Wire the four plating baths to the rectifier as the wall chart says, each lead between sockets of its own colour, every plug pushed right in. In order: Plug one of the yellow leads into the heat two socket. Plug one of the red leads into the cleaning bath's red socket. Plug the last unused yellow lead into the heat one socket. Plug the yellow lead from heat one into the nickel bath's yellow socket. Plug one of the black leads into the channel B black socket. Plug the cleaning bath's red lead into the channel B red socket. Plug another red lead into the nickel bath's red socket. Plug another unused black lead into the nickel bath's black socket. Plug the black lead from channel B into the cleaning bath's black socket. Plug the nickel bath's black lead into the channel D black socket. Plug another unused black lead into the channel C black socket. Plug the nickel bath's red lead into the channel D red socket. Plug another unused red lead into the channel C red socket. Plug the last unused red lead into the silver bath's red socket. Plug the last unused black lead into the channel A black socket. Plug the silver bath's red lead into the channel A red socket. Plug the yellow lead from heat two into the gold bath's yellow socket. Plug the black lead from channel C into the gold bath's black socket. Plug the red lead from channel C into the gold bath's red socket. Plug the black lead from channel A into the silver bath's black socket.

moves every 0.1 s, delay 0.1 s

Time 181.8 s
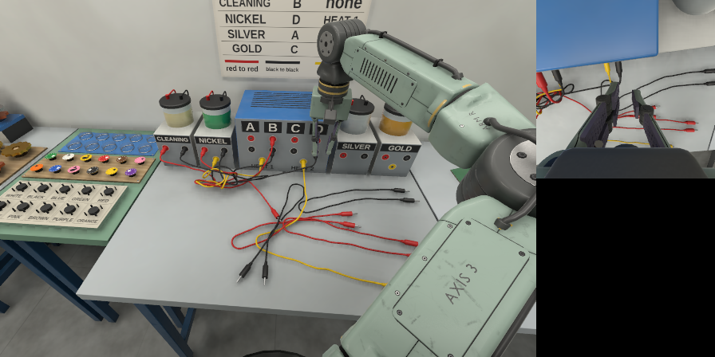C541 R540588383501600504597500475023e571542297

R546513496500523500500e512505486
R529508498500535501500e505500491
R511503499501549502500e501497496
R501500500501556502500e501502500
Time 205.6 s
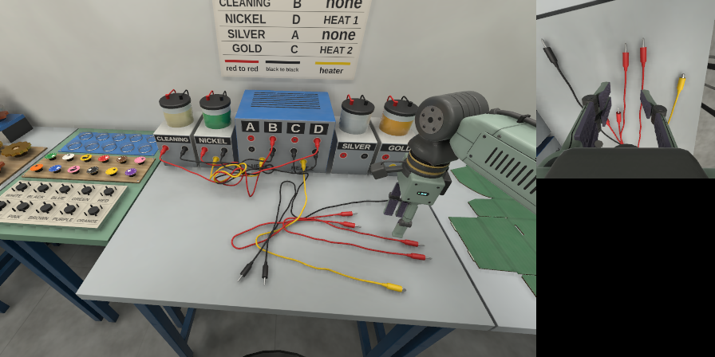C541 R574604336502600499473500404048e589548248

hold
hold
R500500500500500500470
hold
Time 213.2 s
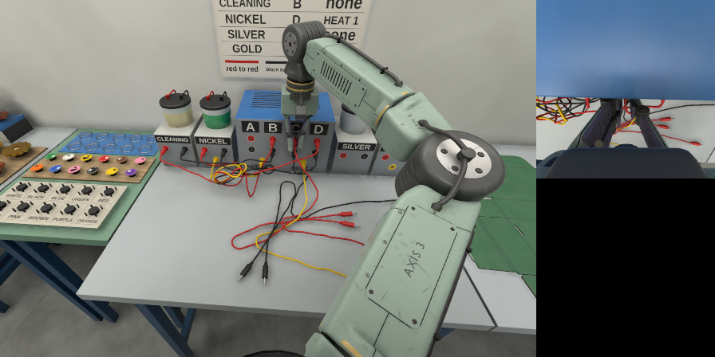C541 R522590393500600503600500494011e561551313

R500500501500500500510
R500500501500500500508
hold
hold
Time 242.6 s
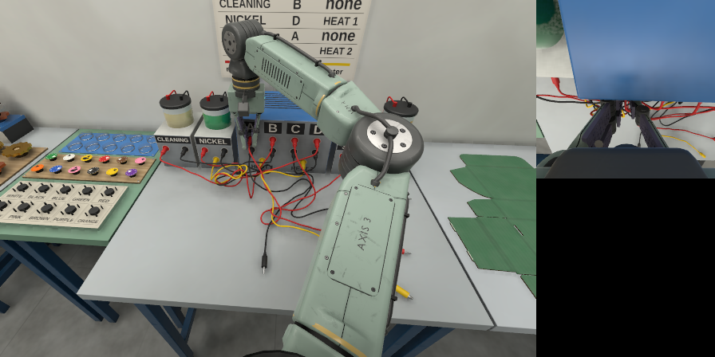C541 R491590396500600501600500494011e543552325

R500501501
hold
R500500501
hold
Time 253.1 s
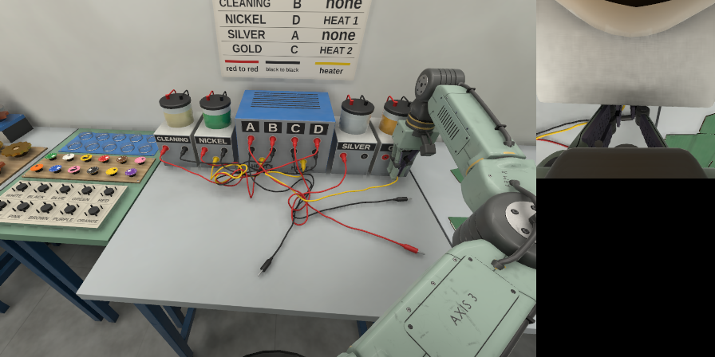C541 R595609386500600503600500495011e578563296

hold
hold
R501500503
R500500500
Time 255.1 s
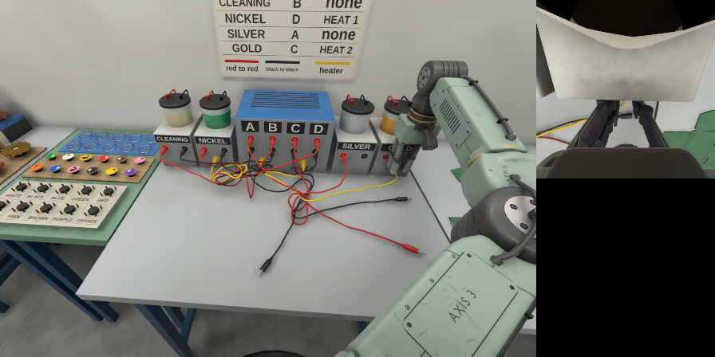C541 R595604386500600504600500494019e578561296

R476488459500511500500
R463498464500514501500
R470503478499529502500
R488502492499547503500e502497493
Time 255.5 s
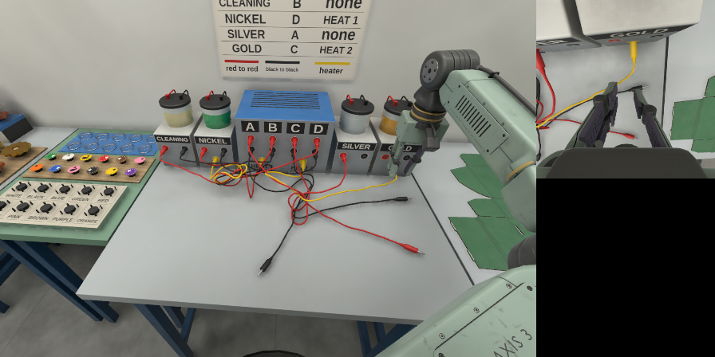C541 R586598372502600505598499479030e585557281

R498501499500556503500e499493500
R500500500500558503500
R500500500500558503500e498493500
R499502499500555502500
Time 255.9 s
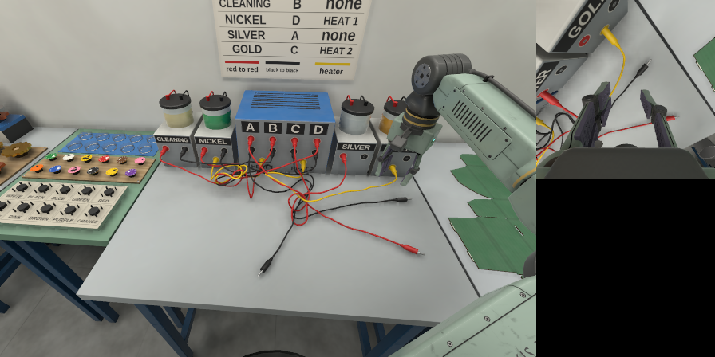C541 R583598370502600504559502419048e585555279

R497508495499538500500
R495516492497519498500
R499517494497506498500
R502513497
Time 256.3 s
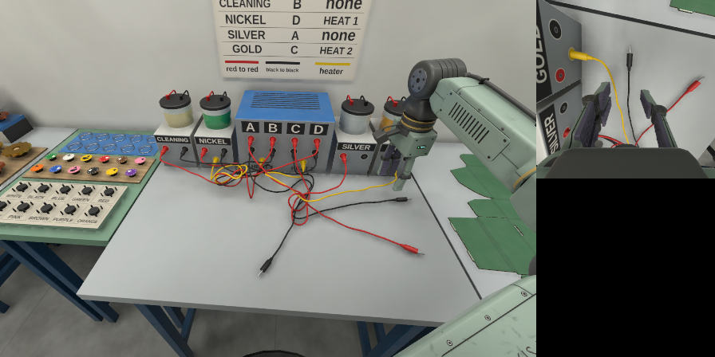C541 R582601368503600501507501400048e585554278

R504506499
R502503500e500498498
hold
hold
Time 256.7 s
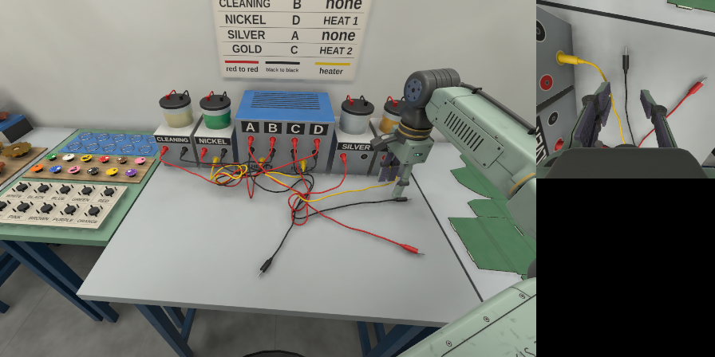C541 R583605367504600500506499400048e586555278

hold
R500499500500500500470
hold
hold
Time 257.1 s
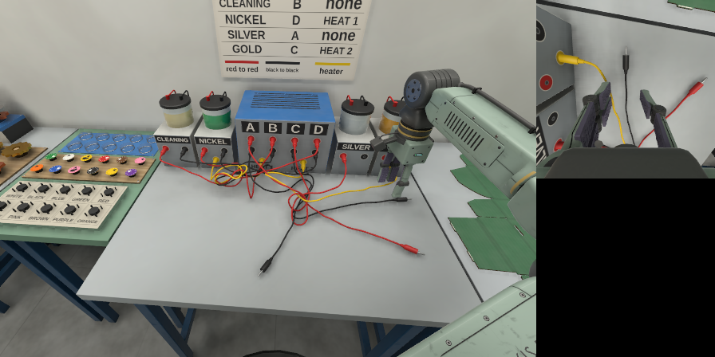C541 R583605367504600500506499400044e585555278

hold
hold
hold
hold
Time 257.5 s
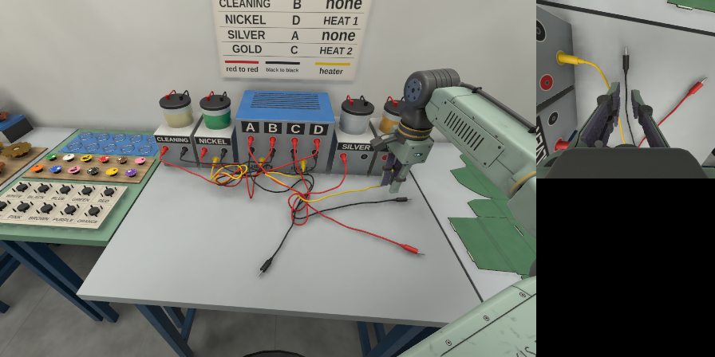C541 R583605367504600500506499400018e585555278

hold
R503504500
R509511501
R513517501500500501500
R514518501
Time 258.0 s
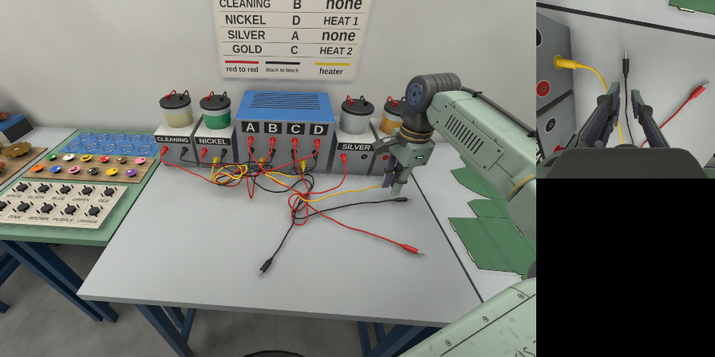C541 R586608367504600500506499400018e586556278

R514518501
R512518501501500500500
R508517501
R504512500
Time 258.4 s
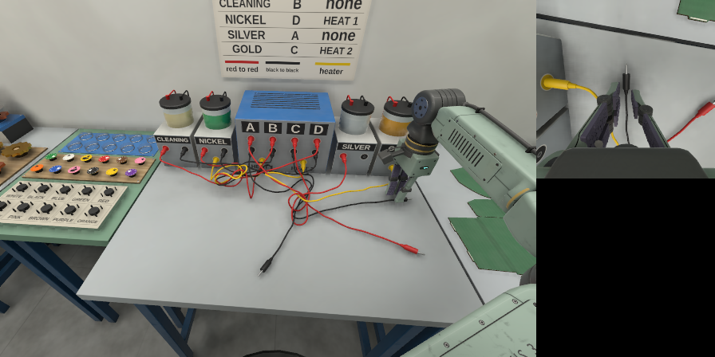C541 R591615368502600500506500400018e587561278

R501506500
R500502500500500501500
hold
hold
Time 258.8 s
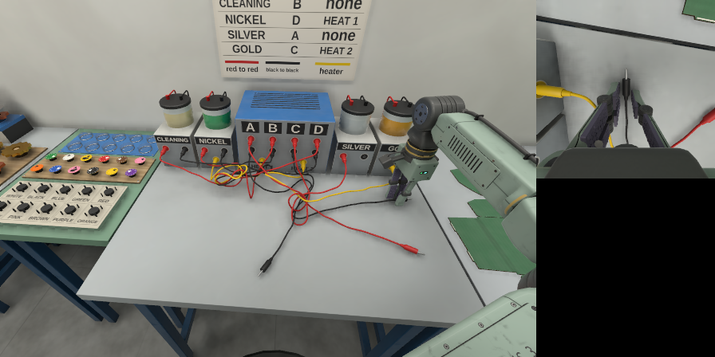C541 R591618368502600500506500400018e587563277

R499500500500500500482
hold
R500500500
hold
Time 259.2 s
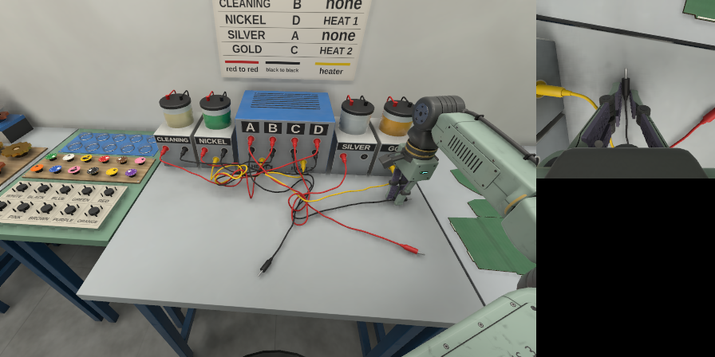C541 R591618368502600500506500400012e587563277

hold
hold
hold
hold
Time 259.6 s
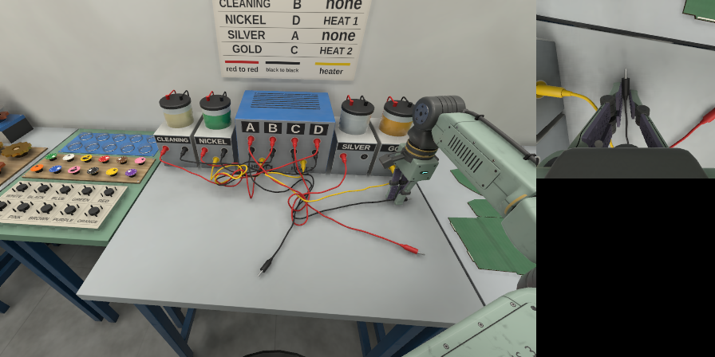C541 R591618368502600500506500400011e587563277

hold
hold
R497486500e498490500
R496471501500499500500e496483500
R503461503500496499500e494481504
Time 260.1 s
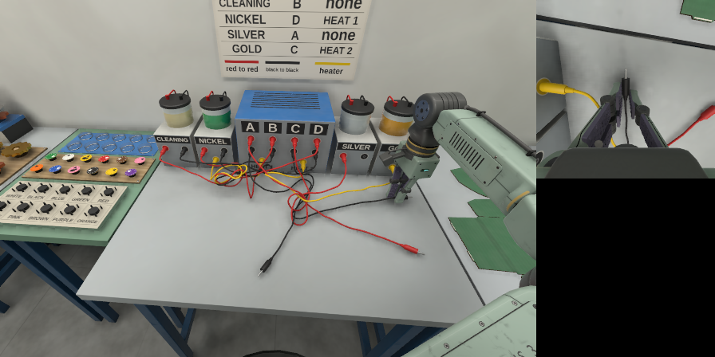C541 R591614368502600500506500400011e587562277

R512462505500489499500e493483509
R512475504499472500500e494489508
R504491502499454500500e498500504
R500500501499443499500e501506501
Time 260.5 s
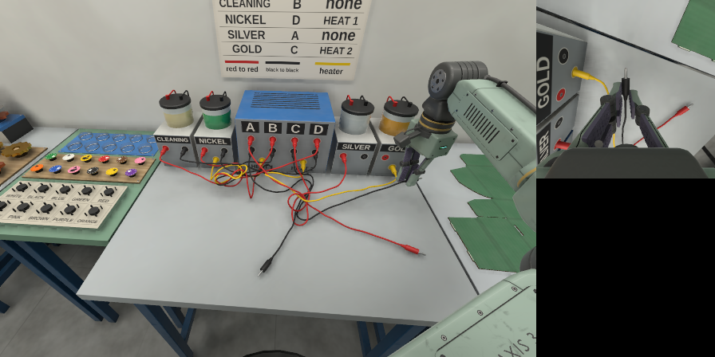C541 R594601369502600500533500406011e585555280

R500500500499442499500
R501500500499442500500e501505501
R503499501499445500500
R514489506500461500500
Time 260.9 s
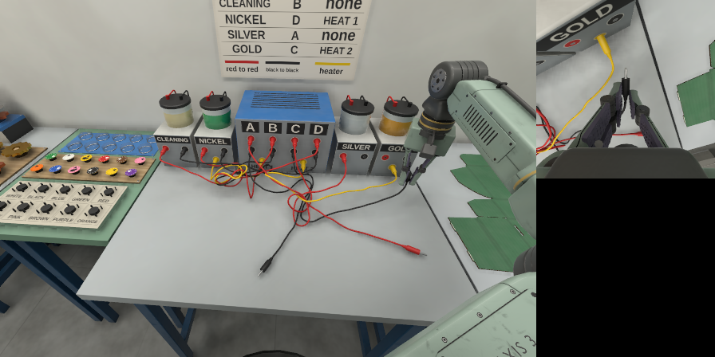C541 R594602369502600501592499461011e585558280

R524480512501479500500
R521489519501489501500
R511505522501494500500e488501523
R504514519501497500500e492504517
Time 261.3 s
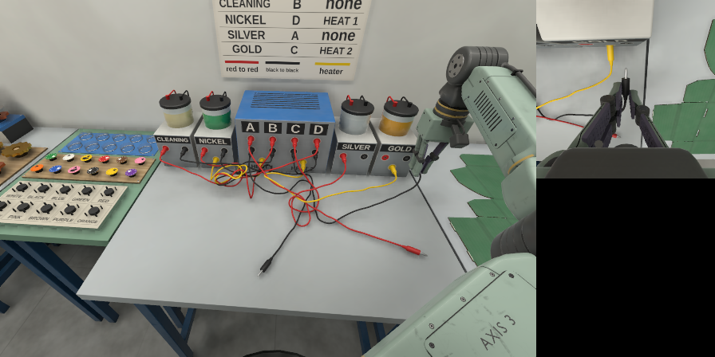C541 R601597375499600502599501490011e582557287

R502511511
R501507504
hold
R500501501
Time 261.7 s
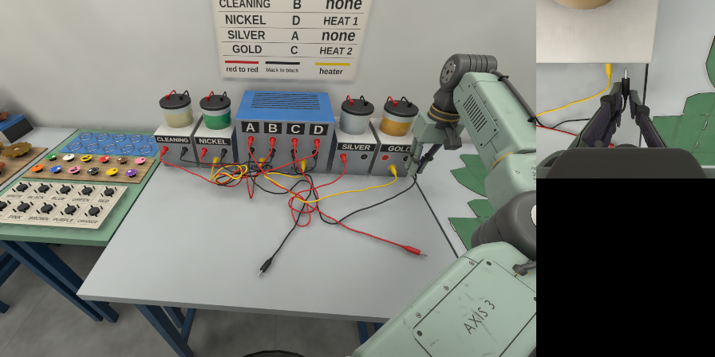C541 R602601379500600503600500491011e580559292

hold
hold
hold
R500501504499499500500
R500501508498498500500
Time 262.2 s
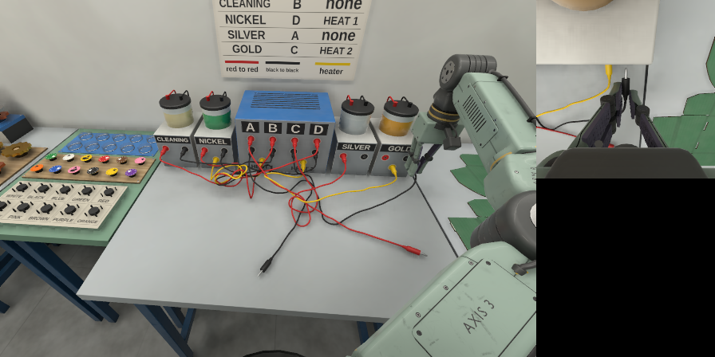C541 R602601379500600503600500491011e580559292

R500501510498498499500
R500500510
R501499511
R500501512
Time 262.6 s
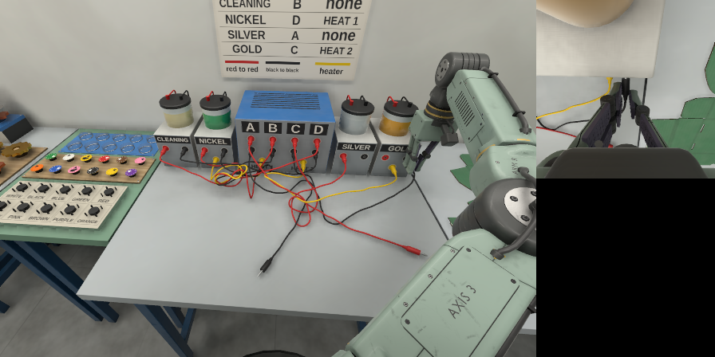C541 R602601382500600500600500493011e576559298

R500501512
R501501511
R500501510
R500501506
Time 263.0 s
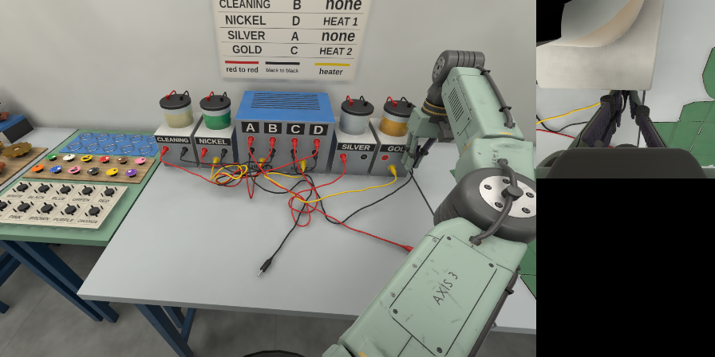C541 R603601386500600500600500493011e572559303

R500501503
R500501501
R500501500
hold
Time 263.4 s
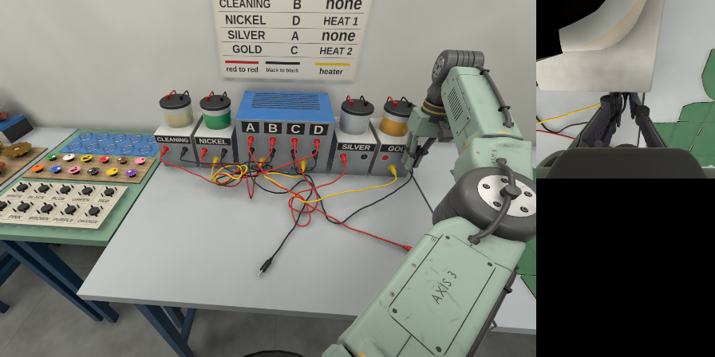C541 R603601386501600500600499493011e573559302

hold
R499501501500500501510
R499501501500500501508
hold
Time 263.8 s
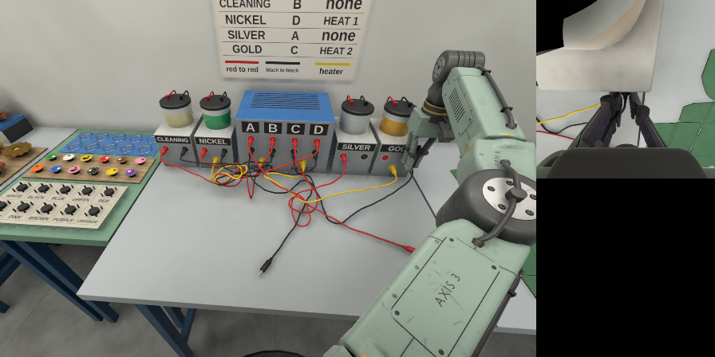C541 R603601386500600500600500493011e573559302

hold
hold
hold
hold
R500485500
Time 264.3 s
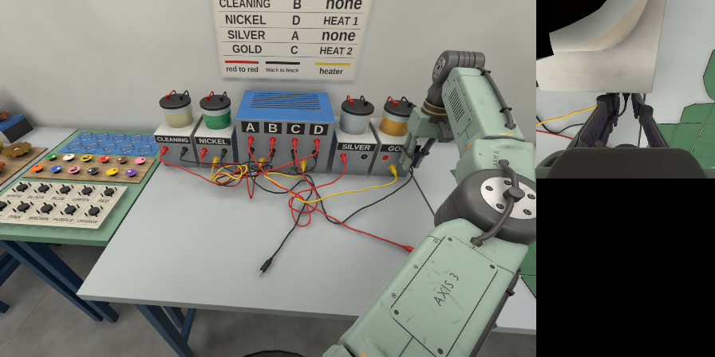C541 R603602386500600501600500493019e573559302

R500471496500501500500
R498467481500507500500e508480480
R494476464500514500529e525484457
R486490453500519500500
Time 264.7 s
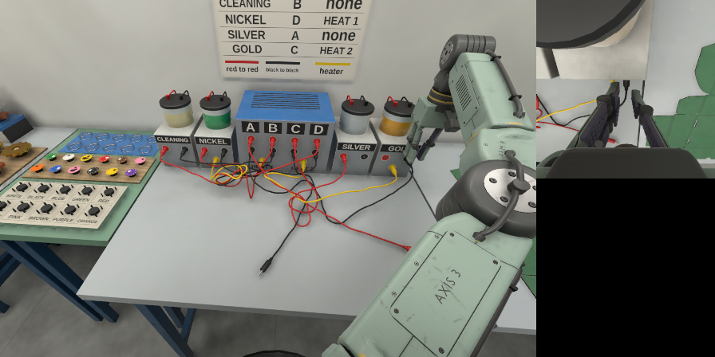C541 R602593383500600501600500490019e573554300

R475502453500519500500
R468509453499519501500
R467511454499519501500e518501451
R467511454499519502500e513499454
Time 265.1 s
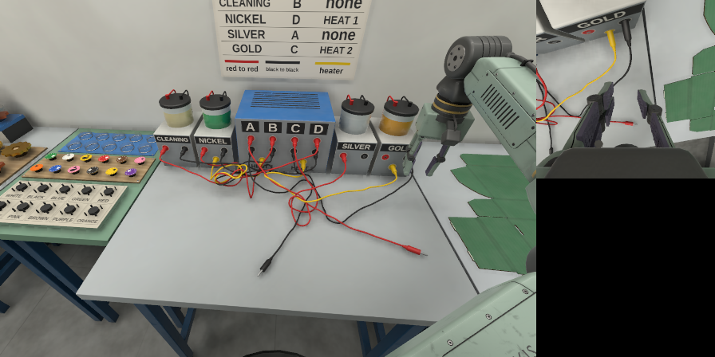C541 R593591364501600501594499465043e585553276

R469511457499522502500
R479507472499535502500
R491503489499549502500e499490490
R498501499499557501500e496485497
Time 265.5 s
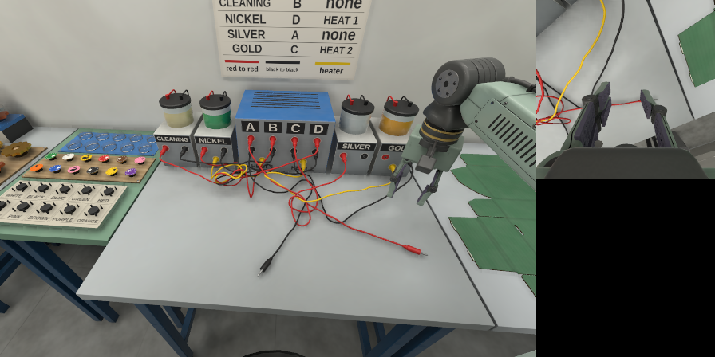C541 R581595349501600501575500434048e589553260

R500500500500559501500
R500500500500559501500e496488497
R498501497500556501500
R487504482500544500500
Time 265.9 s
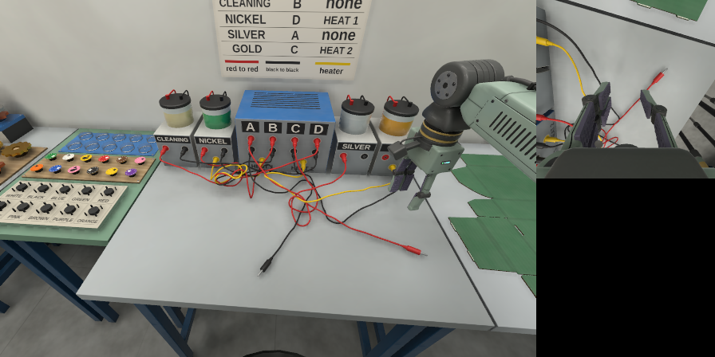C541 R581595348500600500505500400048e588547259

R477509467500529500500
R480515464500518500500e505507467
R491519473500512501500e507517476
R500519485
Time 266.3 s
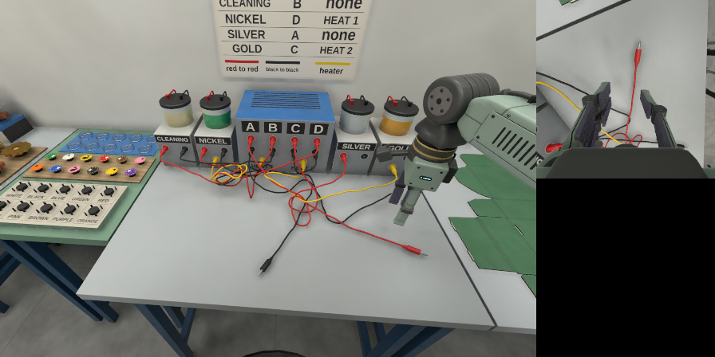C541 R574599338501600500458501409048e588545249

R503513493499502501500
R503507498
R502503499
hold
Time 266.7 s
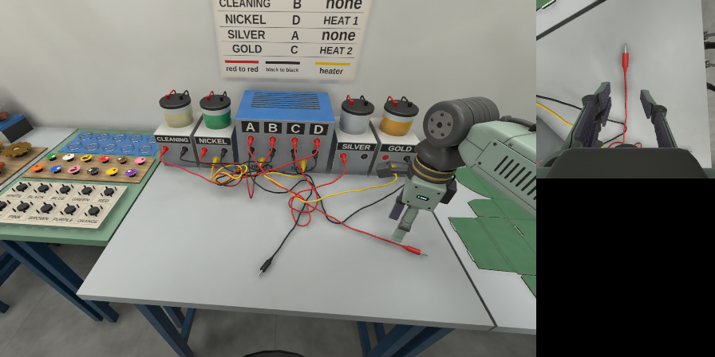C541 R575605334500600500453500412048e589550245

hold
hold
R505507498500500499470
R510514495500501498500
R513519493
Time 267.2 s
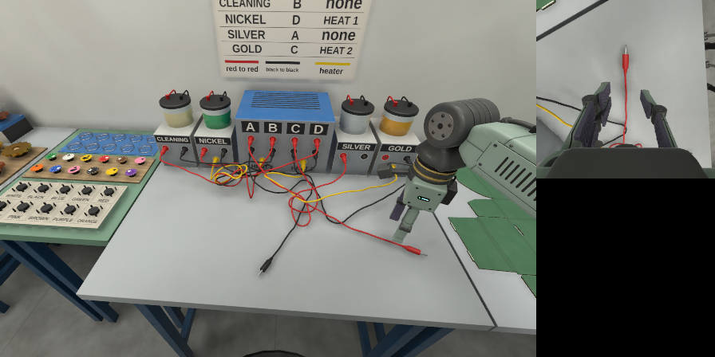C541 R575606334500600500453500412047e590551245

R513519494500501498500
R512519495
R510519495499500498500
R506514497
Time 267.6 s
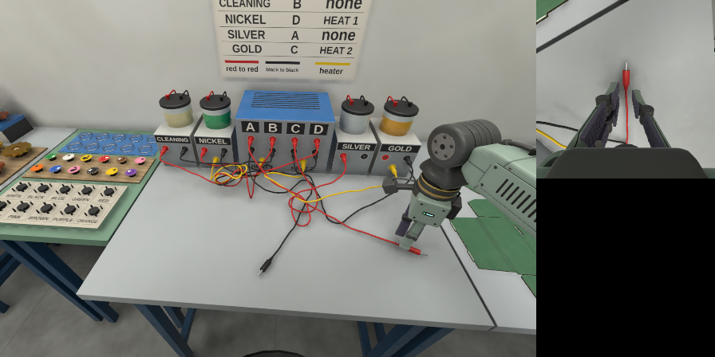C541 R581613331502600499452501412018e590554242

R503509499
hold
R500501500
Re499496500
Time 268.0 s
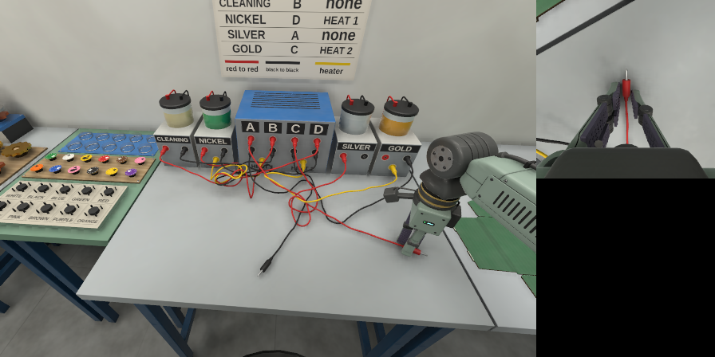C541 R582618330503600498452500412018e591557241

R500500500500500499482
hold
hold
hold
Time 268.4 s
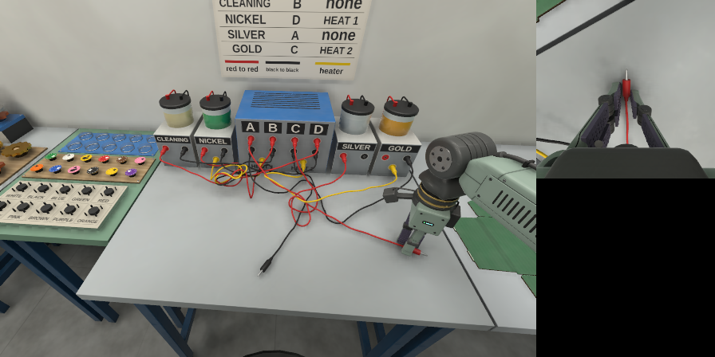C541 R582618330504600499452501412012e591555241

hold
hold
hold
hold
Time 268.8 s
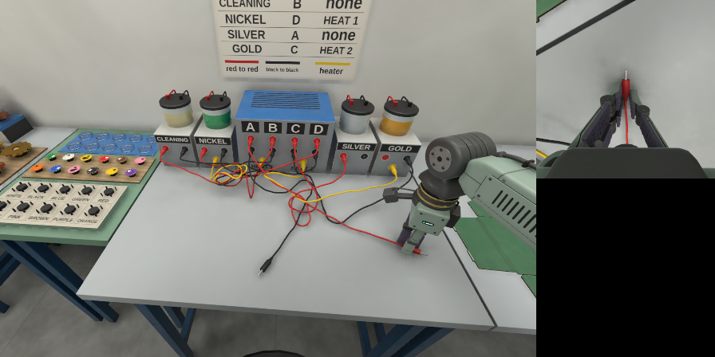C541 R582618330504600499452501412011e591555241

hold
hold
R497486502
R494472506500499500500
R495467516500493500500
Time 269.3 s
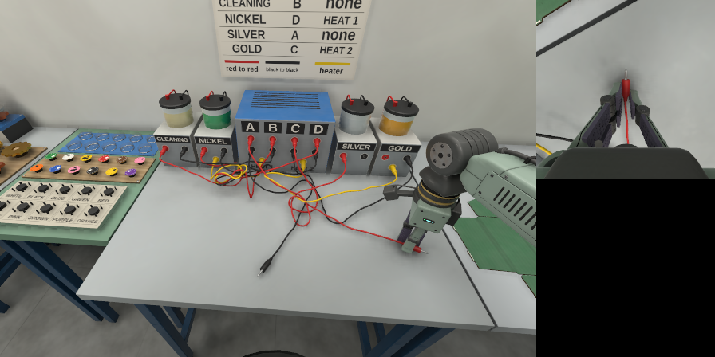C541 R582614331504600499452501412011e590555241

R498472526499486500500
R502480536499482500500e497493535
R505485539500478500500e497497537
R504492526500465500500e499504524
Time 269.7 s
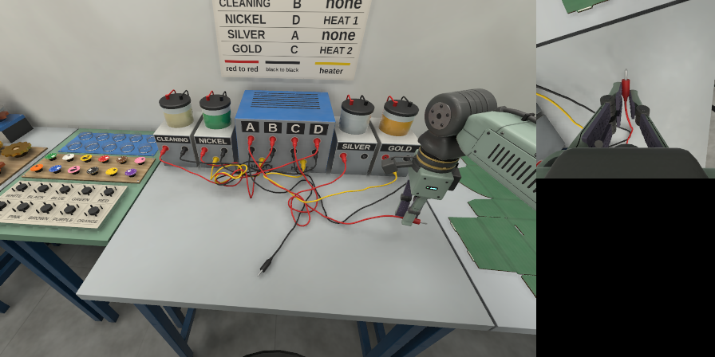C541 R581603342504600498470500405011e589551252

R502498510499451500500e502510509
R500501501498443500500e503512501
R500500500498442500500
R500501500498442501500e502510503
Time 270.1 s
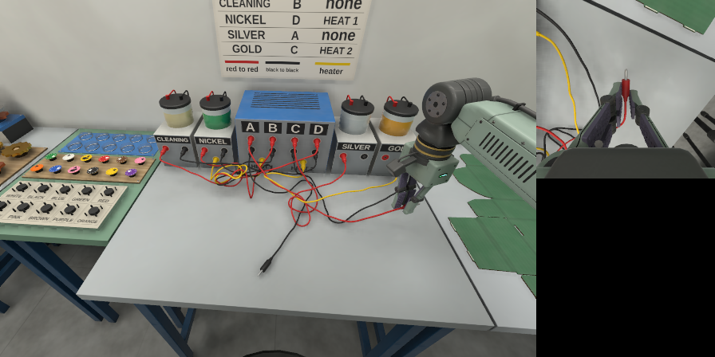C541 R582602347505600499538498407011e590553258

R501499503497445501500
R503496517499456500500
R505492533501471500500
R506489543501479500500e491497538
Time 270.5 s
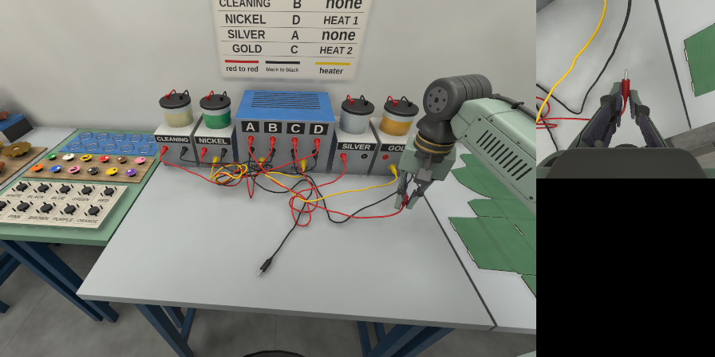C541 R583601351503600500588497452011e590557261

R507488545502481500500e488494540
R507489544503481500500e487496538
R507491542503482501500e486500536
R505500538502484501500e486503533
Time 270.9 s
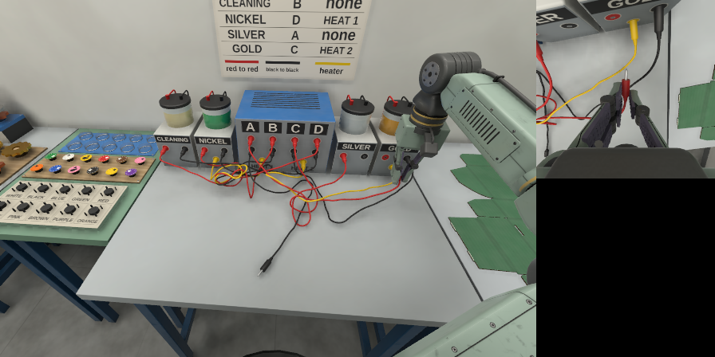C541 R586597369501600503598499478011e586557277

R503511531502488500500e489507526
R502515521502493499500e494508516
R501512512e498507508
R501506505e499502504
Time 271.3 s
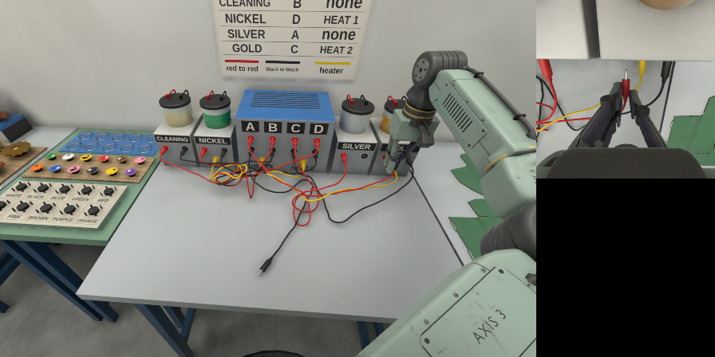C541 R587600380500600505600500493011e581559289

R500503502500500500500
hold
hold
hold
R501500503500499500500
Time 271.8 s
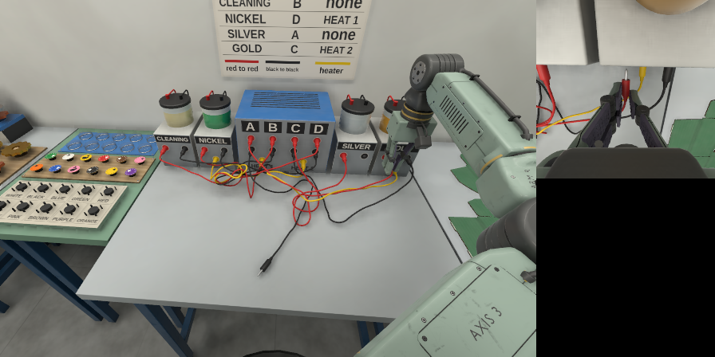C541 R587601381500600505600500493011e581559290

R502500507
R501501509501499500500
R501501510
R501500511
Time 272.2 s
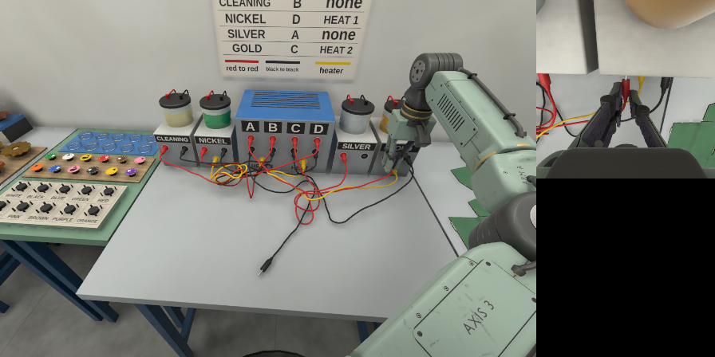C541 R588601383500600505600501494011e580559292

R501500512
R501500512
R501500511
R501500510
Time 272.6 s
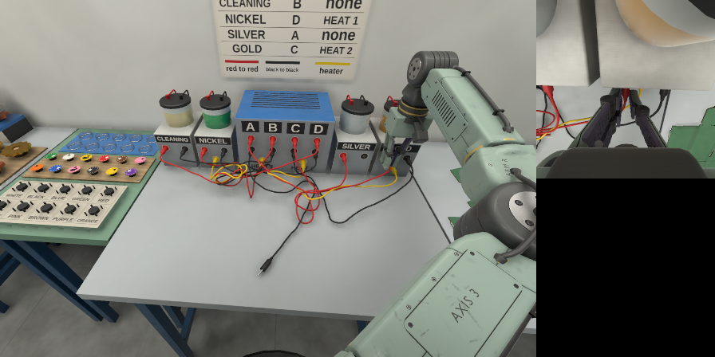C541 R588601387500600504600501494011e577560297

R501500506
R501500503
R501500500
hold
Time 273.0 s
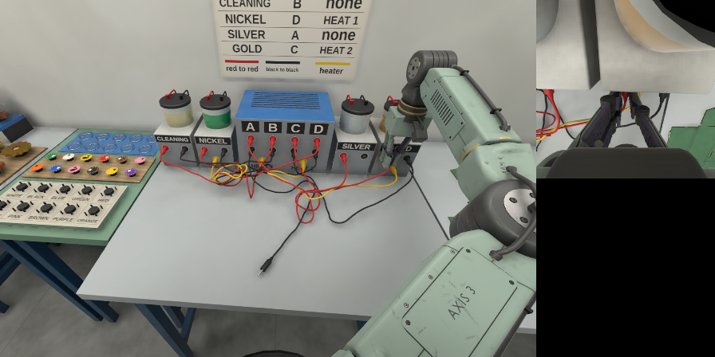C541 R588601387500600504600500494011e577560297

hold
R500500501500500500510
R500500501500500500508
R500500500
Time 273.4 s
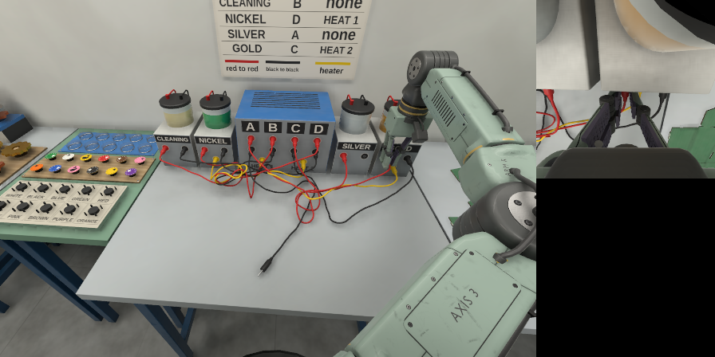C541 R588601387500600505600501494016e577560297

hold
hold
hold
R500486500
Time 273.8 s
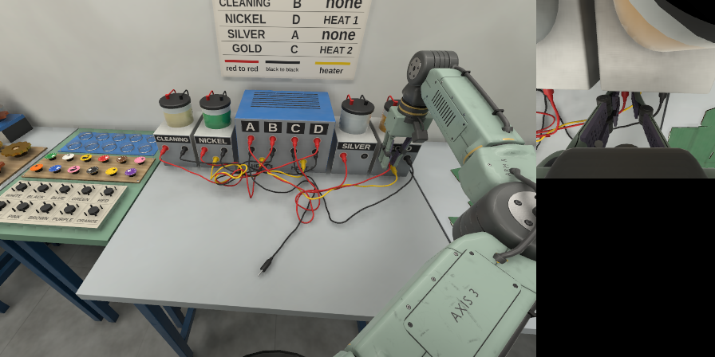C541 R588601387500600505600500494019e577560297

R500472497500499500500e496483499
R497468483500492500500
R494475469500485500529
R482487464500482500500
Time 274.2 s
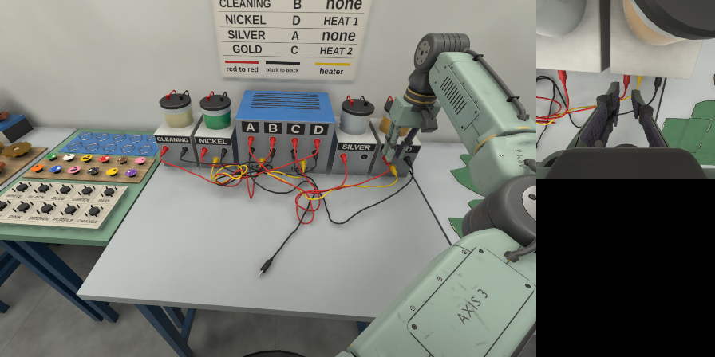C541 R587592383500600505600500501019e577555295

R468497466500481500500
R458504469499480500500e513503473
R455506471499480501500e510501477
R456506473499480501500e506492479
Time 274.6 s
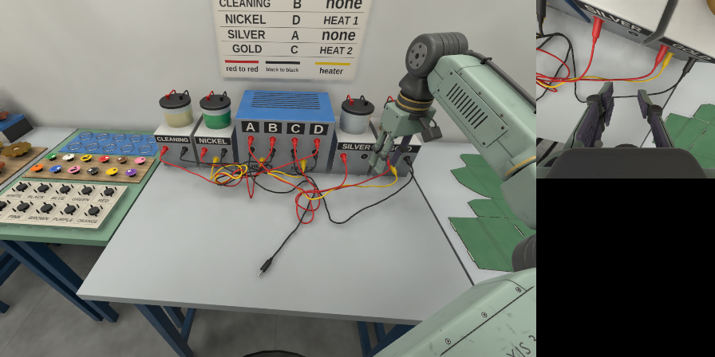C541 R574590370500600505596499528044e584555281

R455507473499480501500e504490482
R456507473499481501500
R454507473499480501500
R454506473499480501500e503505495
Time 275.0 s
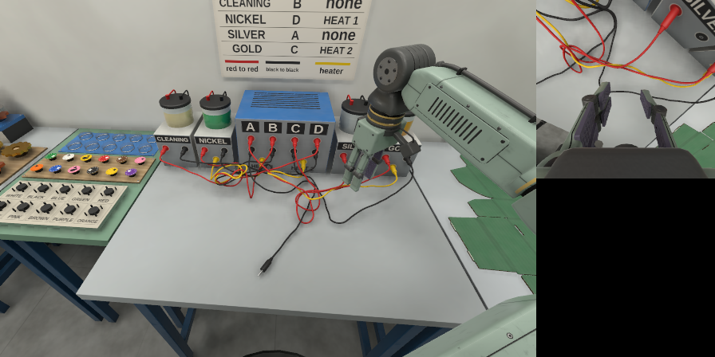C541 R556593359498600505585499553048e586553274

R457506475499478500500e502504498
R472504483500465500500e501505501
R489502493500451500500e500500500
R499501499500444499500e500503502
